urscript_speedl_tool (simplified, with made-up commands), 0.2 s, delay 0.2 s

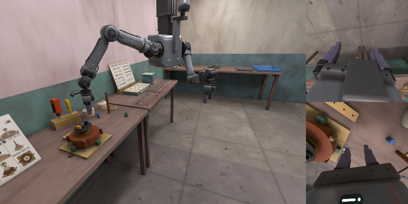R -464 433 913, 0 100 -1, -32 1 95, 42. L 424 426 1055, 0 100 0, -64 0 -76, 94. Base. Camera 1374, -1 38 93, 100 3 0

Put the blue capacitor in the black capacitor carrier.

right: speedl(in_tool([-0.011, 0.177, 0.044, -0.05, -0.03, 0.71]), a=5)
right: rq_move(142)
left: speedl(in_tool([0.000, 0.000, 0.000, 0.00, 0.00, 0.00]), a=5)
left: rq_move(0)
set_base([0.000, 0.000, 0.00])
